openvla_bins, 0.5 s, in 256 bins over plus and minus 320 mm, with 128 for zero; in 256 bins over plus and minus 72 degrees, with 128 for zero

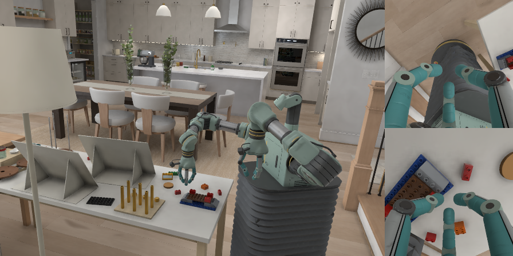R -32 288 1594, -5 95 30, 3 -29 96, 18, tips 0 -17 147, 15 8 147, -14 8 147. L 231 176 1137, -5 95 30, -96 -13 26, 24, tips 0 19 147, 18 -10 147, -18 -10 147. Base. Camera 833, 5 -95 -29

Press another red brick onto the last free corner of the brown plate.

116 134 137 128 107 122 32 128 128 128 128 128 128 128 128 128 128 128 128 128 128 128 44 128 128 128 128 128 128 128 128 128 128 128 128
